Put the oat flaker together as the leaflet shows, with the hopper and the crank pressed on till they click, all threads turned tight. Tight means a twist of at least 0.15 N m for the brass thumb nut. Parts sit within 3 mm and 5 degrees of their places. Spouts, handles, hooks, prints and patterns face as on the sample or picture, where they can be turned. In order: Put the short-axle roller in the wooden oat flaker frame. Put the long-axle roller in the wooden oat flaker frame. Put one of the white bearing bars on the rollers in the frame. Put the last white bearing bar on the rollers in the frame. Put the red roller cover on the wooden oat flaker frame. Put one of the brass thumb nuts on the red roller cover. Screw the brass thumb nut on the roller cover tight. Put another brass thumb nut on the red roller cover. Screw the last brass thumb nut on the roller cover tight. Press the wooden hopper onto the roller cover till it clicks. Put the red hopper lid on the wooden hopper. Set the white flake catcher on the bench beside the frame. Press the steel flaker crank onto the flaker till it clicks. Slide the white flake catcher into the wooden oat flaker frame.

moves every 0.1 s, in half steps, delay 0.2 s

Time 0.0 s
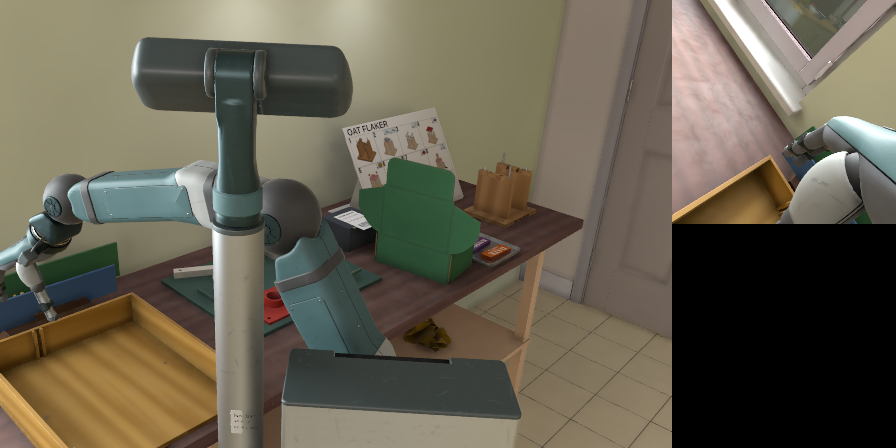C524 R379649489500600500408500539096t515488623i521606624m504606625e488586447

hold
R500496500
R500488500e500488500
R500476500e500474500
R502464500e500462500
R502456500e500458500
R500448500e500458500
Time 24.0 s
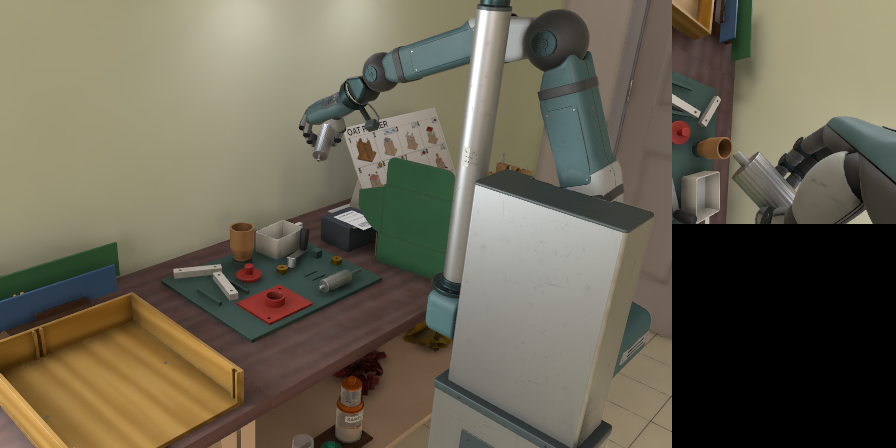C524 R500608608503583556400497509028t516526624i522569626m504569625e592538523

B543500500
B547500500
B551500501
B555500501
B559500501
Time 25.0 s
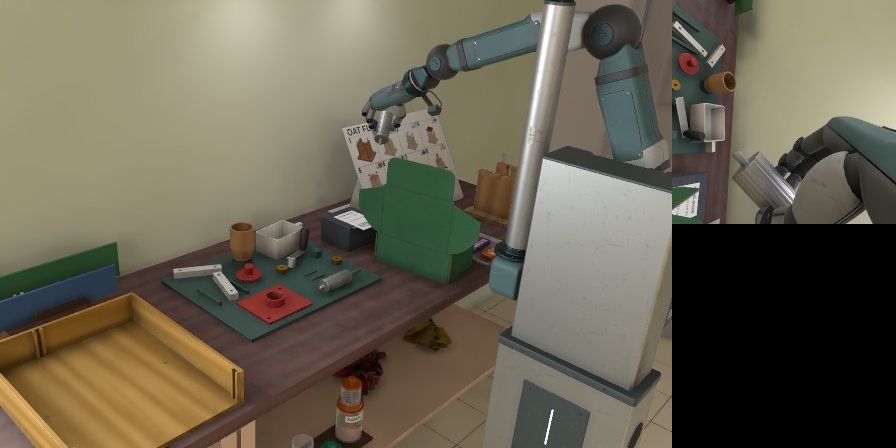C524 R538608646503583556400497509028t516526624i522569626m504569625e630538562

B573500501
B574500501
B573500501
B573500501
B573500501
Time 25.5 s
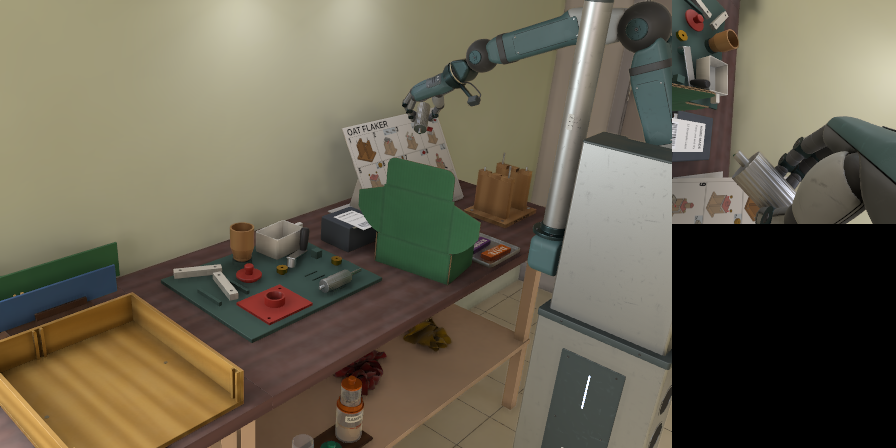C524 R564608674502583556400497508028t516526624i522569626m504569625e657538590

B573500501
B571500501
B569500501
Rt503523493 B567500501
B564500501
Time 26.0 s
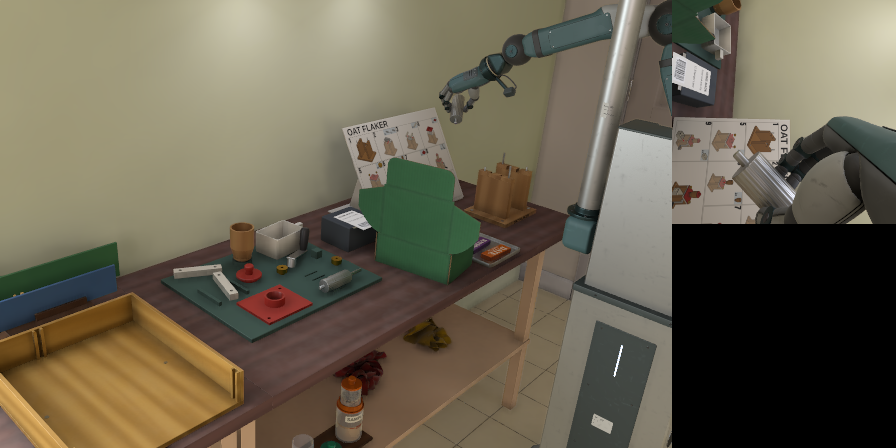C524 R592608702502583556400497508028t516526624i522569626m504569625e684538619

B562500500
B558500500
B554500501
B551500501
B547500501
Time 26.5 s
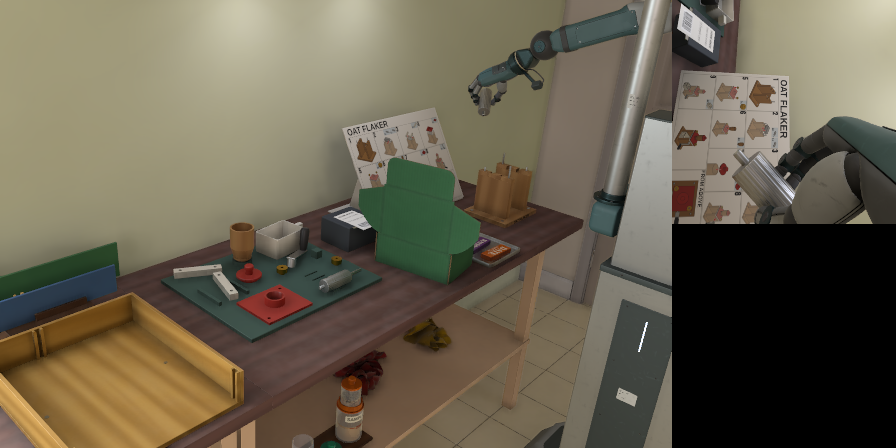C524 R616608727502583556400497508028t517526624i522569626m504568625e708538644

B542500500
B537500500
B531500500
B526500501
B521500501
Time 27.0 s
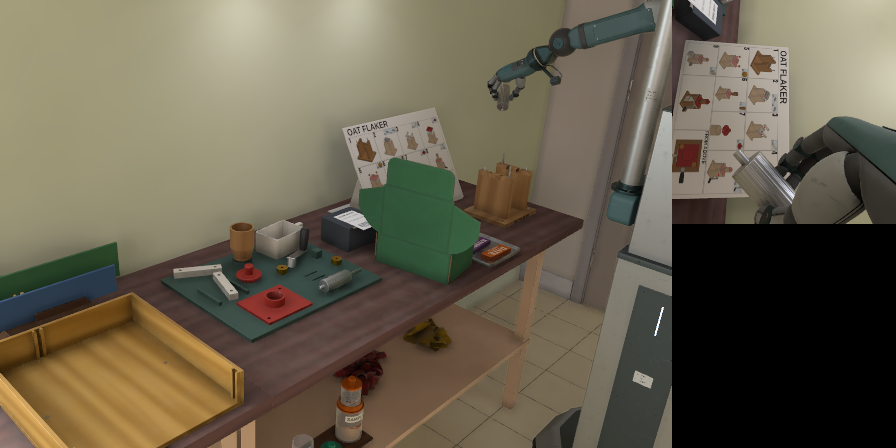C524 R632608745502583556400497508028t517526624i522569626m504568625e725538662

B516500500
B510500500
B505500500
hold
Rt501523493
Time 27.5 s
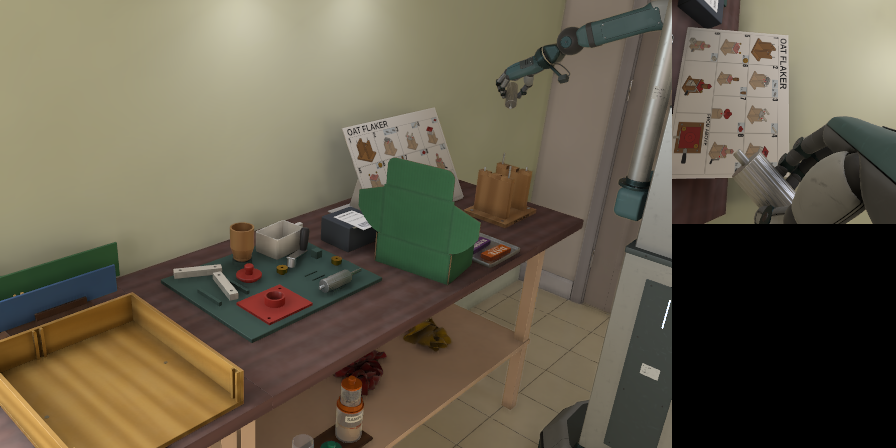C524 R639608753502583556400497507028t517526624i522569626m504568625e732538670

hold
hold
R502532500493510509500
R502568500486520518500
R502582502484522520500
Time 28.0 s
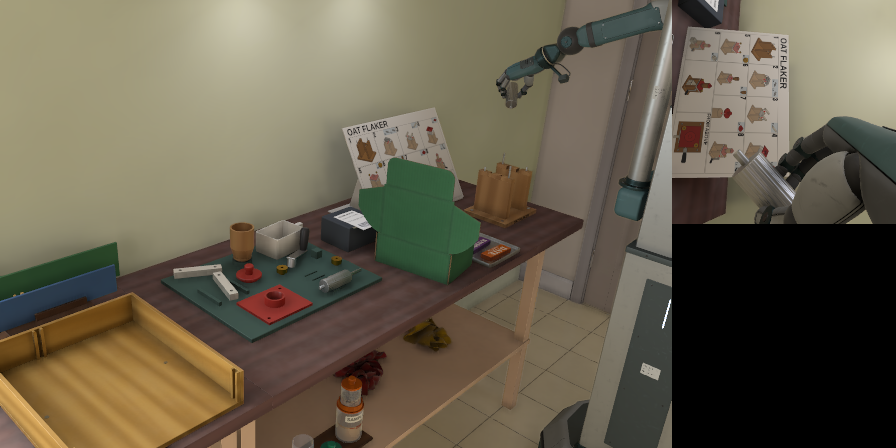C524 R639608753502583556400497507028t516526624i522569626m504568625e733538670

R502580504485522522500
R504580501485522522500
R506580501485522522500
R504580501485522522500
R504580501485522522500
